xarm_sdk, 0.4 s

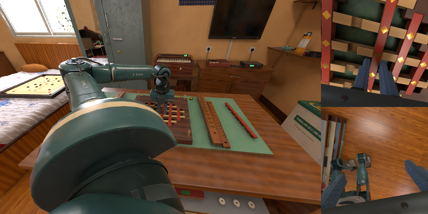R 350 -329 1141, 0 0 -100, 0 -100 0, 110. L 281 537 845, 0 -1 -100, 87 -50 1, 18. Base. Head 66 35. Camera 66 81 1227, 34 75 -57, 91 -41 0
right.set_servo_cartesian([350.3, -328.8, 1141.5, 180.0, 0.0, 0.0])
right.set_gripper_position(850)
left.set_servo_cartesian([281.0, 537.2, 845.0, 179.5, 0.3, 59.9])
left.set_gripper_position(140)
base.move(0.0, 0.0, 0.0)
head.move(65.8, 34.8)

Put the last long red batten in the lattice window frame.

right.set_servo_cartesian([350.1, -328.8, 1141.6, 180.0, 0.0, 0.0])
left.set_servo_cartesian([309.5, 521.6, 906.2, 179.5, -0.3, 60.7])
left.set_gripper_position(205)
base.move(-0.1, 0.1, 0.0)
